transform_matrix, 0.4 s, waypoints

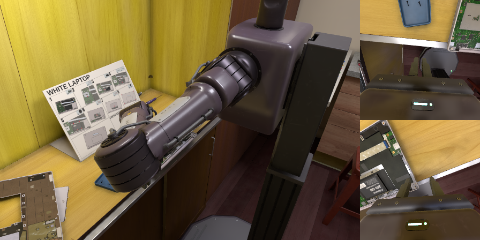R 332 -159 825, 16 -5 -99, -34 -94 0, 50. L 280 269 817, 8 0 -100, -3 -100 0, 9. Base. Camera -141 800 1501, 42 -73 -54, -85 -52 5
right matrix: 0.928 -0.338 0.159 0.332 -0.334 -0.941 -0.053 -0.159 0.167 -0.004 -0.986 0.825; gripper: 0.050
left matrix: 0.996 -0.025 0.084 0.280 -0.025 -1.000 -0.002 0.269 0.084 0.000 -0.996 0.817; gripper: 0.009
base: 0.000 0.000 0.000

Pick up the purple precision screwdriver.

right matrix: 0.812 -0.570 0.125 0.414 -0.570 -0.821 -0.042 -0.196 0.127 -0.037 -0.991 0.834; gripper: 0.044
left matrix: 0.996 -0.025 0.083 0.280 -0.025 -1.000 -0.003 0.269 0.083 0.001 -0.997 0.817
